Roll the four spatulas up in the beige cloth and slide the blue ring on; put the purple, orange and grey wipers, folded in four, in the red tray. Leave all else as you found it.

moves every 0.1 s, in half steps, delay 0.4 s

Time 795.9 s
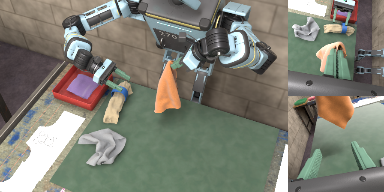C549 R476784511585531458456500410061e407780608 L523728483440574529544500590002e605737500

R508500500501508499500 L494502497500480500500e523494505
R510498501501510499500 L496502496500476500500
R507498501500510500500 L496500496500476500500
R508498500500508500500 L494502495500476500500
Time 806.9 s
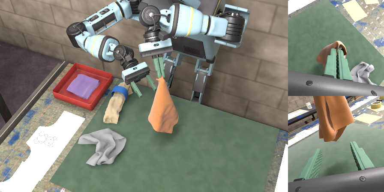C549 R500777493547523415412499452058e416778588 L511732472517574435403501476002e576713515

R518496492497518500497
R518496492496518499500
R518496492497520497500
R518496492499520499500e539504468
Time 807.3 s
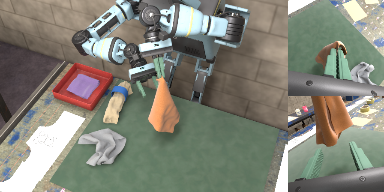C549 R504776491536521409407500464055e423785582 L512732472517574435403501476002e576713515

R515496492497518500500
R510498495
R503502500500502500497
R500500500500500500497
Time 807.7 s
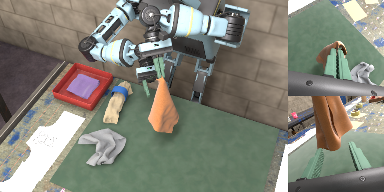C549 R508775489520518404402500479052e431789575 L511732472517574435403501476002e576713515

hold
hold
hold
hold
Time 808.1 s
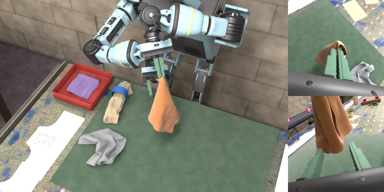C549 R511775488512517402401500488052e436789571 L512732472517574435403501476002e576713515

hold
hold
R501500490
R501502482
